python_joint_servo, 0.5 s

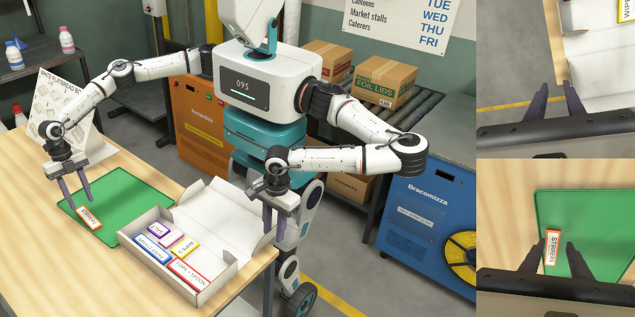R joints 87 36 -109 46 -60 71 99, 608 -313 867, 3 29 -96, -100 10 0, 49. L joints 101 71 -108 132 87 -81 -121, 333 281 921, 0 0 -100, -2 -100 0, 35. Torso joints 386. Base. Camera 988 764 1784, -59 -55 -59, -68 74 -2
right.servo_j([1.527, 0.631, -1.899, 0.798, -1.040, 1.240, 1.720])
right.gripper.move(0.049)
left.servo_j([1.757, 1.243, -1.893, 2.296, 1.520, -1.422, -2.118])
left.gripper.move(0.035)
torso.move(0.386)
base.move(0.000, 0.000, 0.000)

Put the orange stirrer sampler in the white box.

right.servo_j([1.484, 0.585, -1.903, 0.717, -1.053, 1.239, 1.654])
